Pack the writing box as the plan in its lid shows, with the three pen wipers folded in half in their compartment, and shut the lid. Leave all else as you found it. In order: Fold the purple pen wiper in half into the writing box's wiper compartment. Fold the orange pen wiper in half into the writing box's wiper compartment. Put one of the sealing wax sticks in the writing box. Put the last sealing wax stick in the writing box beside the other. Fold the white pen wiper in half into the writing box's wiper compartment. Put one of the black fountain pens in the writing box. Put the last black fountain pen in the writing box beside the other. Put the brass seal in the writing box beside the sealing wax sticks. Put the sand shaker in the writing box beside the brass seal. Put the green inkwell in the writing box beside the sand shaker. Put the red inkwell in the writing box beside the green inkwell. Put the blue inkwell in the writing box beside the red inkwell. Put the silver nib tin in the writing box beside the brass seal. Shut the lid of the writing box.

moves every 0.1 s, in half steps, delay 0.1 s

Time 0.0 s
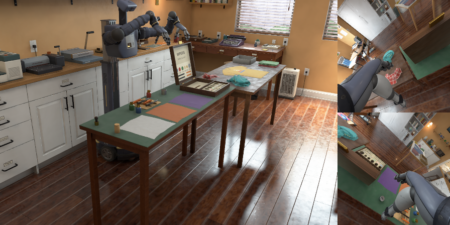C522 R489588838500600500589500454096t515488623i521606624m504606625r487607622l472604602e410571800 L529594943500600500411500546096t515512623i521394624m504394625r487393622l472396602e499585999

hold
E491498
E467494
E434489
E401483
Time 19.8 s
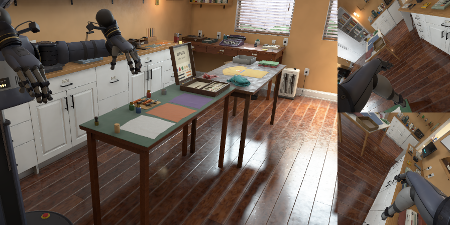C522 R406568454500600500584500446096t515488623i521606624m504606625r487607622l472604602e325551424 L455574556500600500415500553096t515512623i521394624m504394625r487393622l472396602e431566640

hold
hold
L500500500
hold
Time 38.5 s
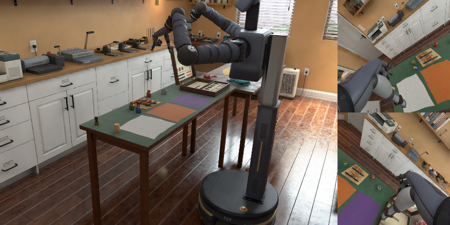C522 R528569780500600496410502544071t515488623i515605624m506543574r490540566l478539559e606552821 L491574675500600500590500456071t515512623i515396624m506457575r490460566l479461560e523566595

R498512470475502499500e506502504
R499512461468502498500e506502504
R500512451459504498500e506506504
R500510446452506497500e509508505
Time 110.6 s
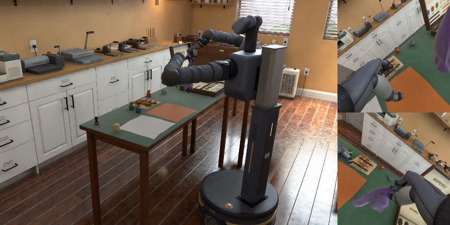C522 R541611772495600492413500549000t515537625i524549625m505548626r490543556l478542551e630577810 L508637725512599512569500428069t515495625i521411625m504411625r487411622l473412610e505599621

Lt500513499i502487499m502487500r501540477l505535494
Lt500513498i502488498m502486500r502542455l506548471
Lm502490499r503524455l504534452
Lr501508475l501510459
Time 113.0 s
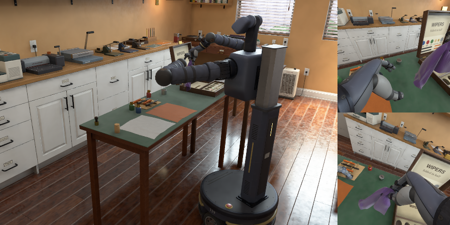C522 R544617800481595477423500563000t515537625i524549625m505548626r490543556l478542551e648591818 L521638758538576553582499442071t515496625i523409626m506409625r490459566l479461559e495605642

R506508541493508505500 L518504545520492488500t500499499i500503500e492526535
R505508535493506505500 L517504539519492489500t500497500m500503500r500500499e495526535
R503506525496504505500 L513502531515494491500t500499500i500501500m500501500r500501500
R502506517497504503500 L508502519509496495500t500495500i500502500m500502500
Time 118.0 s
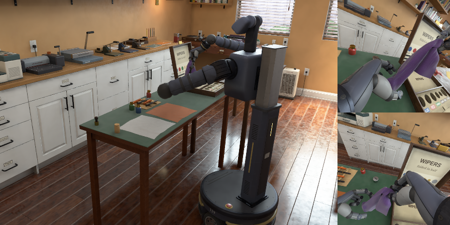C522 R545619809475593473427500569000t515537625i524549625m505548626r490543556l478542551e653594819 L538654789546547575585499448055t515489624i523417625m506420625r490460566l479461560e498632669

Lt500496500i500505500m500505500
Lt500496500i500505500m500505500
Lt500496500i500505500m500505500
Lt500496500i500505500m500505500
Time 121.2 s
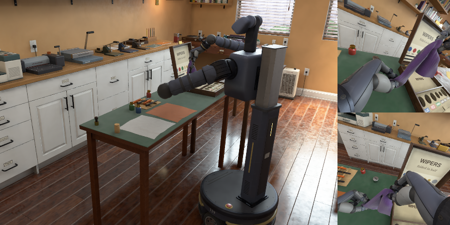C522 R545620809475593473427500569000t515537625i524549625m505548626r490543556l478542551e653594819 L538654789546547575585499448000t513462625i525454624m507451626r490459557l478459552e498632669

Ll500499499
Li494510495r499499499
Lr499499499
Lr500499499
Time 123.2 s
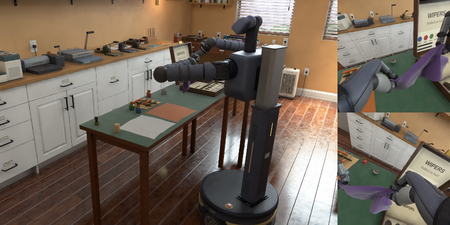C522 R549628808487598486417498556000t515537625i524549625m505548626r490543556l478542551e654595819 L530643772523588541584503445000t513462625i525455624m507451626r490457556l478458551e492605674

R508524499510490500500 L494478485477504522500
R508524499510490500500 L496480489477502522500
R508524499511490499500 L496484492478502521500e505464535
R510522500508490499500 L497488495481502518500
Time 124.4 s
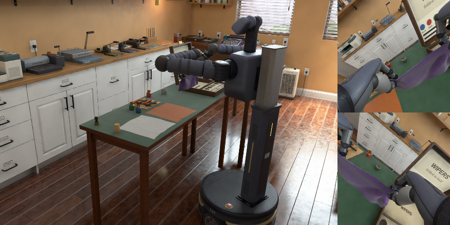C522 R552637808489599497411492544000t515537625i524549625m505548626r490543556l478542551e658598820 L527637767499599514580509441000t513462625i525455624m507451626r490457556l478458551e494595685

hold
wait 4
R505498509502500501500 L503500505
R508498519 L506500515502500501500
R515498535500500503500 L512500530502500504500
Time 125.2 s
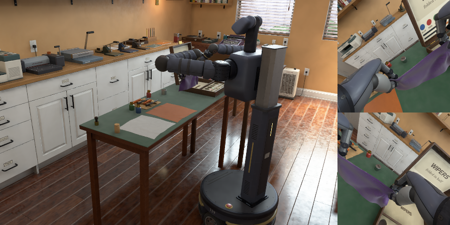C522 R553637809489599498411491544000t515537625i524549625m505548626r490543556l478542551e659599820 L528637768499599514580509441000t513462625i525455624m507451626r490457556l478458551e494595687

R521500550501502506500 L518500545502500504500
R525500564502502507500e544502499 L523498557503500505500
R528498571502502507500 L524498563505500507500
R528496574502502507500 L524500566505500507500
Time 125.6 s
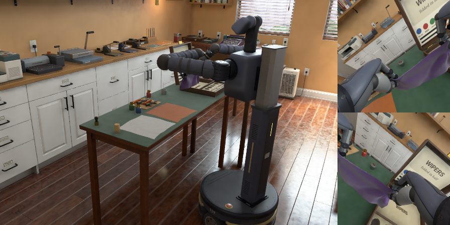C522 R556637819485599499411487544000t515537625i524549625m505548626r490543556l478542551e667599820 L531636778495599515580513441000t513462625i525455624m507451626r490457556l478458551e498595699

R525498574504502508500 L523502567505498507500
R524498576504502508500 L522500569505498507500e534496560
R525500574504502508500 L522500569505500507500e536494557
R525498574504502508500 L519498569505500507500e535496552
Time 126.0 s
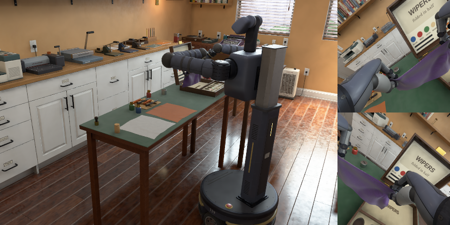C522 R561637834480598501412481544000t515537625i524549625m505548626r490543556l478542551e673601819 L536636793490598517580518442000t513462625i525455624m507451626r490457556l478458551e506594713

R522498574504502508500 L517500568505498507500
R519500575504502508500e518502497 L517502568508498506500
R521502576504502508500 L517506568508500506500
R519506575504502508500 L515508568508500506500
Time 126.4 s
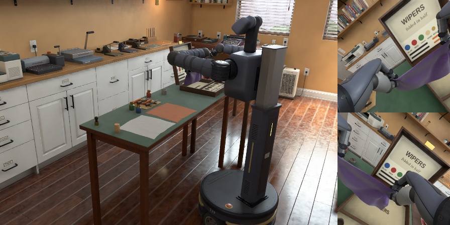C522 R565637849474597504414475545000t515537625i524549625m505548626r490543556l478542551e677602818 L540636808485597521579524444000t513462625i525455624m507451626r490457556l478458551e515594724

R518508573504502508500 L513510570505498507500
R515510577505504507500 L512512571505498507500
R515514577505504507500 L510516570507498508500
R514514575504502508500 L508516570508500506500
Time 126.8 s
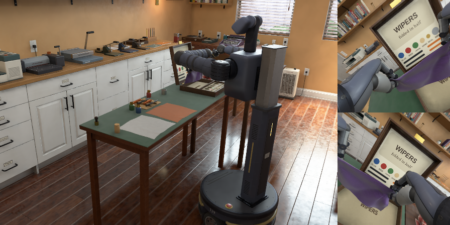C522 R568639864470595507416470545000t515537625i524549625m505548626r490543556l478542551e676605818 L543638823480595523579529446000t513462625i525455624m507451626r490457556l478458551e526597734

R512516574504502508500 L509518569508500506500
R509514569504504508500e486512499 L505518563507498508500e556532532
R508514560505504507500e479514501 L503516554505498507500
R506508543503502505500 L503512538505500504500
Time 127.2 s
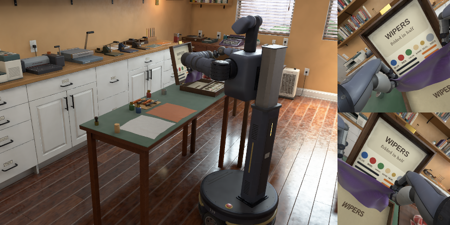C522 R570642878465593509418465546000t515537625i524549625m505548626r490543556l478542551e671609819 L545642837475593526578535448000t513462625i525455624m507451626r490457556l478458551e538602741

R504504527 L500506523
R504500514
hold
L497500500502500501500
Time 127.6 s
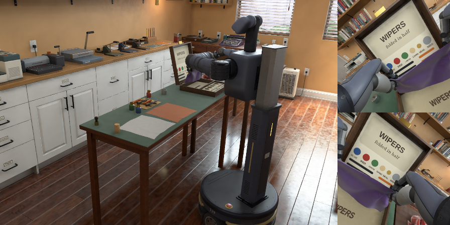C522 R570643883463592510419463545000t515537625i524549625m505548626r490543556l478542551e670610819 L545643841474593527577537448000t513462625i525455624m507451626r490457556l478458551e541602742

hold
hold
hold
hold
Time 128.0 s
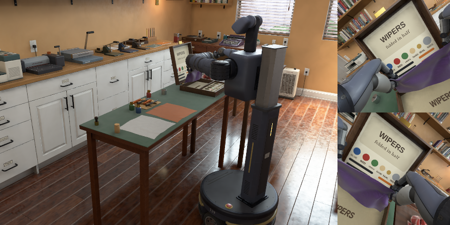C522 R570643883463592510419463545000t515537625i524549625m505548626r490543556l478542551e670610819 L545643842474592527577537448000t513462625i525455624m507451626r490457556l478458551e541602742

hold
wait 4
R499500504502500501500 L493504499
R494502508 L487506503503500500500
R487508510502502501500 L482512506
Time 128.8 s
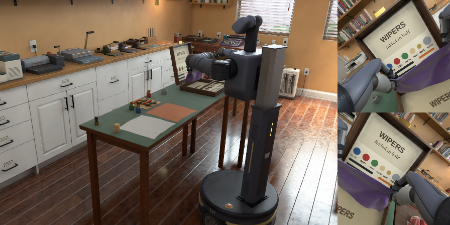C522 R569644883463592511419462545000t515537625i524549625m505548626r490543556l478542551e669611819 L545643842473592528577538448000t513462625i525455624m507451626r490457556l478458551e541602742

R483514512500502503500 L477516510502498501500
R484520513502502504500 L477522510503500503500e502524501
R486522512 L478526508503500503500e498534496
R492524509502500504500 L485530503503500503500e498532496
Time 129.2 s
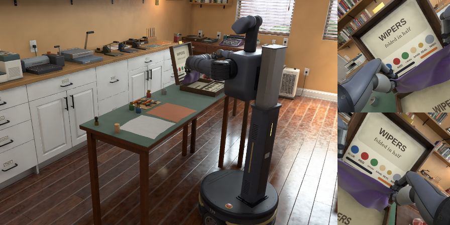C522 R566648885461591512420460545000t515537625i524549625m505548626r490543556l478542551e664613818 L540647844472592529577539449000t513462625i525455624m507451626r490457556l478458551e542607742

R496524505502500504500 L492530501503500503500
R503528503 L500532497503500503500
R508530499502502504500 L504534495503500503500
R514528496 L509532492
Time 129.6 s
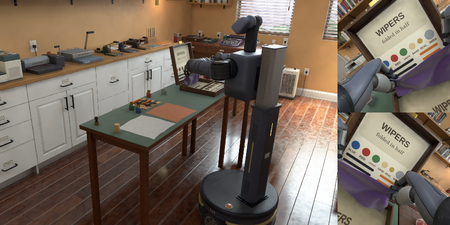C522 R565654885459590513421458545000t515537625i524549625m505548626r490543556l478542551e664617818 L540654844470591530576542450000t513462625i525455624m507451626r490457556l478458551e543611742

R521522493502500501500 L514526488
R523516490 L520522485e498528493
R528516487 L522518482e498530493
R528518487 L522520482
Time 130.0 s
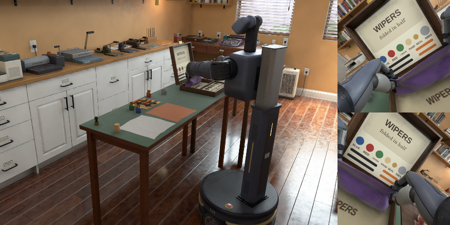C522 R570658883459590514421457544000t515537625i524549625m505548626r490543556l478542551e670619817 L544658842470590531576542450000t513462625i525455624m507451626r490457556l478458551e543616741

R527520489 L521522484
R524520489498500499500 L521524484
R526518490 L520524485
R524520489498500499500 L520524485498500499500
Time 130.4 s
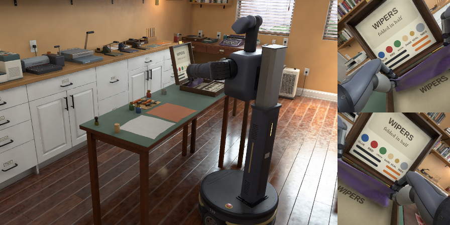C522 R574663880459590513421458544000t515537625i524549625m505548626r490543556l478542551e676621816 L549663839470590531576542451000t513462625i525455624m507451626r490457556l478458551e543619741

R523520490e524498496 L520524485
R523522490498500499500 L518524487500500497500
R523522490 L517526485
R523522490498502499500 L517526485500500497500e505530491
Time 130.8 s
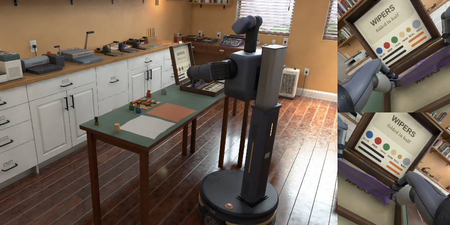C522 R579668877460591513420459545000t515537625i524549625m505548626r490543556l478542551e680621815 L554667836471591530577541450000t513462625i525455624m507451626r490457556l478458551e544622740

R522520492 L518526487
R519520492498500499500 L516526487498500499500
R516518493 L512522489
R513512497 L508516491
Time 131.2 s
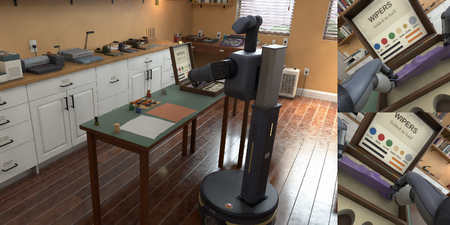C522 R583672875461591512420460545000t515537625i524549625m505548626r490543556l478542551e683622813 L557672834472591529577540450000t513462625i525455624m507451626r490457556l478458551e546627739

R508506499 L505510494
hold
L498504499
hold
hold
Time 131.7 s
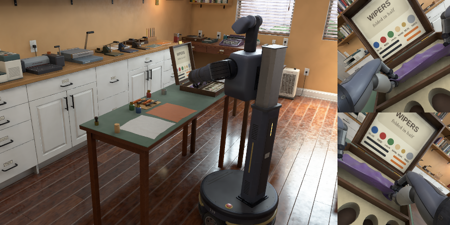C522 R583674874461591512420460545000t515537625i524549625m505548626r490543556l478542551e684623813 L558673833472591529577540450000t513462625i525455624m507451626r490457556l478458551e547628739

hold
Rt504529487i495486494m499487492r499500501 L497502497500502497500t505471487i495509496m498514491r500500501
Rt502519493i497494497m500495495r500499504l501498503 Lt504481493i497503498m499507495r500502503l500500502
R502496504501500498500t500500499i500509501m501511500r500497508l501498506 L497500497t502501499i499489501m500491499r500502506l501503505
Rt500502499i500505500m500506499r500499505l501498507 Lt502499500i499492501m500495499r500502509l501503507
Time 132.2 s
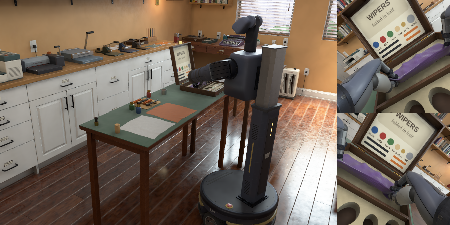C522 R584673875462592512420461545000t515537625i523550625m506551625r490541560l479540554e684622813 L558673833473592529577539449000t514461624i525451625m507448625r490459559l478459553e546628739

R503496503498502499500t500493500i500515499m500514500r500500502 Lt502509500i499485500m500487500
Rt500487500i499519499m500513500r500500502l500499503 Lt501513500i499486499m500487500r500500504l500500504
Rt500489500i500515499m500509500 Lt500510500i499489500m500491500
Rt500495500i500506500r500500502
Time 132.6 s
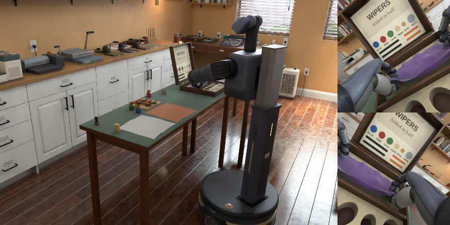C522 R584673875462592512420461546024t515528624i523567625m506566625r490541564l479539559e684622813 L558673833473592529577539449022t515472624i524435625m507434625r490460566l479461560e546628739

Ri501499500r500500502
Rt500501500
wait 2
R501498498 L503498500
R501496498 L504496498
R504492495500498500500t500499500 L507490498
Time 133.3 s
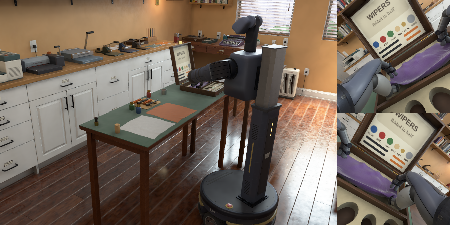C522 R584673875462592512420461546024t515527624i524567625m506566625r490541566l479539560e685622813 L558673833473592529577539449024t515473624i523433625m507434625r490460566l479461560e546628739

R505490491i500501500m500501500 L508486496499500502500t500501500i500499500m500499500
R508486491 L512482494
R510480490t500498500i500502500m500502500 L515480491t500502500i500498500m500498500
R515476491498500499500m500502500 L515476491497500497500m500498500
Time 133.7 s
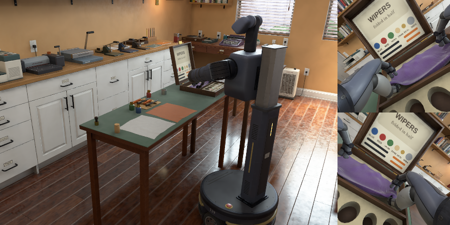C522 R585670873462592512420461545026t515526624i524567625m506567625r490541566l479539560e687620813 L560670832472592529577539449026t515474624i524432625m507433625r490460566l479461560e546627739

R513474490498500496500t500497500i500503500m500504500 L515474491497500495500t500503500i500497500m500496500
R515470491495500493500m500503500 L515470491495500493500t500503500
R516464490495500491500t500496500i500504500m500504500 L514466488493500492500t500504500i500496500m500496500
R519458489493500489500t500495500i500504500m500504500 L516458487493500489500t500505500i500496500m500496500e491474505
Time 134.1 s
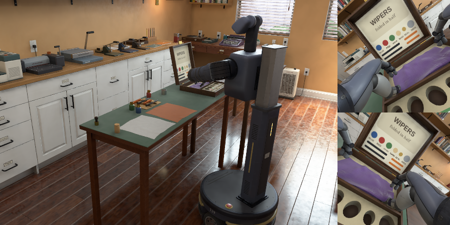C522 R589665871465593509418465546032t515523624i524571625m506571625r490541566l479539560e691615813 L564665830476594526578535448033t515477624i524429625m507429625r490460566l479461560e545624740

R520450491493500489500 L516452487493500489500i500496500e488460508
R519448492493500487500t500494500i500505500m500505500 L514448486492500488500t500506500i500495500m500495500e487454507
R517452495493498487500t500497500m500503500 L513452484492500488500t500504500e486456504
R513464497495498491500t500496500i500504500m500504500 L509464489493500489500t500504500i500496500m500496500e491460505
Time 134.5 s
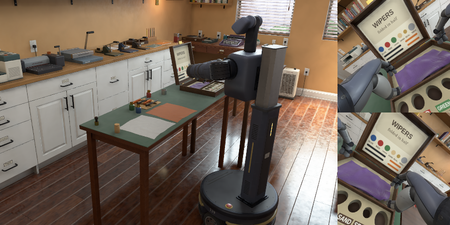C522 R593655869474596505416475548044t515517624i524576625m506576625r490541566l479539560e693610813 L567655827484596521580525446044t515483624i524423625m507423625r490460566l479461560e542615741

R508478499497500495500 L505478494495500493500i500498500e495472503
R504490498 Le497488500
L500496500
hold
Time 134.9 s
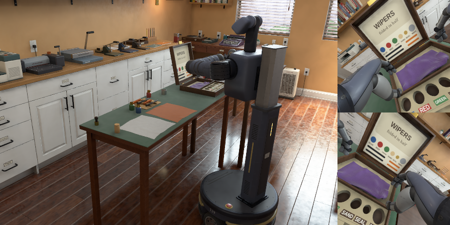C522 R595650869477597503415479548049t514515624i524579625m506579625r490541566l479539560e693608813 L568651826488598518581521446049t515485624i524421625m507421625r490460566l479461560e542612742

hold
R493500492498500499500 L493498492e490492497
R487498482500500497500t501499500i500501500m500501500 L487498482t500501500i500499500m500499500e476488491
R472494465500500497500 L472496465500500497500e457492481
R459492449498500496500t500498500i500502500m500502500 L462494449498500496500t500502500i500498500m500498500e440488470
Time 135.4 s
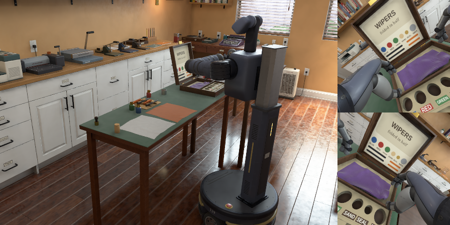C522 R593650867478598502415480548050t515514624i524579625m506580625r490541566l479539560e692608813 L567650823488598518581521446050t515486624i524421625m507420625r490460566l479461560e537610740

R449492436498500496500 L449492436497500495500e429486461
R445492428499500494500t500498500i500502500m500502500e477490510 L444494426495502496500t500502500i500498500
R445494425499500494500 L441494424495502496500
R443494424498500496500t500498500i500502500m500502500 L443494424495500496500t500502500i500498500m500498500
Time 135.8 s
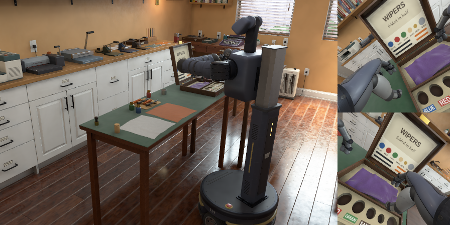C522 R583649853482598501414483548054t515512624i524581625m506582625r490541566l479539560e687606815 L556649809491598517581517445054t515488624i524419625m507419625r490460566l479461560e521608729

R445498422497500495500 L443498424495500496500
R446498423497500495500t500498500i500502500m500502500 L443500424495502496500t500502500i500498500m500498500
R446498423498500496500 L443500424495502496500e439500423
R445498422498500496500t500498500i500502500m500502500 L443498424t501502500i500498500m500498500e446492423
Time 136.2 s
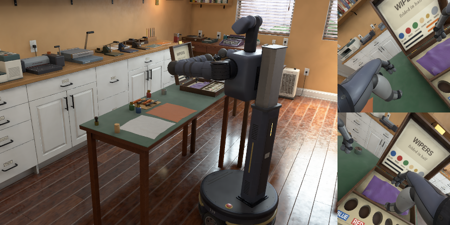C522 R571648836485599499414487549058t515510624i524583625m507584625r490541566l479539560e678607818 L544648793494599514581513444058t514490624i524417625m507417625r490460566l479461560e507610714

R446498421499500494500t500498500 L445498425497500497500
R447500422t500497500i500503500m500502500 L445500425495502496500t500503500i500498500m500497500
R447500422500500497500e432498505 L445500425t500502500i500498500
R446502421498500496500t500497500i499503500m500503500e429498502 L445502422497502497500t500503500i500497500m499497500
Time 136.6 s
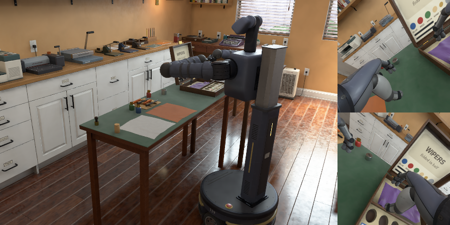C522 R560648820488599499413490549063t515508624i524586625m507586625r490541566l479539560e665607819 L532648777496599512581511442063t515492624i524414625m507414625r490460566l479461560e497609695

R447502419e429500499 L444502419497502497500
R446504418500500497500t500497500i500503500m500503500e424500495 L444504419497502497500t500503500i500497500m500497500
R446506418500500497500 L443508421497502497500
R446508418t500497500i500503500m500503500 L443508421497502497500t500504500i500497500m500497500
